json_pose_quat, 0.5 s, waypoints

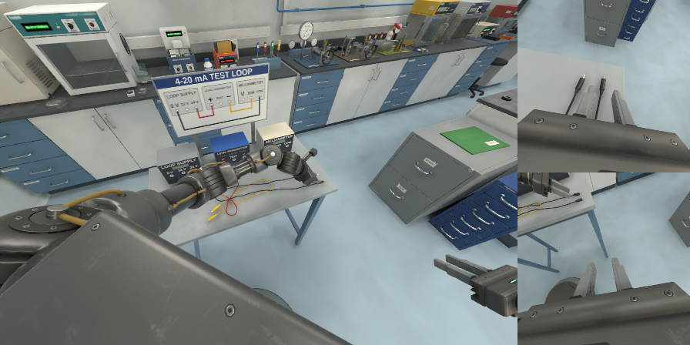R 429 -362 167, 54 46 -71, 64 -76 0, 30. L 669 5 56, 49 -54 -68, -74 -67 0, 31. Head 25 49. Camera 121 32 658, 59 27 -76, 42 -91 0
{"right": {"position": [0.429, -0.362, 0.167], "rotation": [0.133, -0.868, -0.316, -0.358], "gripper": 0.030}, "left": {"position": [0.669, 0.005, 0.056], "rotation": [0.162, 0.839, -0.373, 0.363], "gripper": 0.031}, "head": [0.433, 0.860]}

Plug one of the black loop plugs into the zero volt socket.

{"left": {"position": [0.692, -0.018, 0.014], "rotation": [0.161, 0.838, -0.369, 0.368]}}
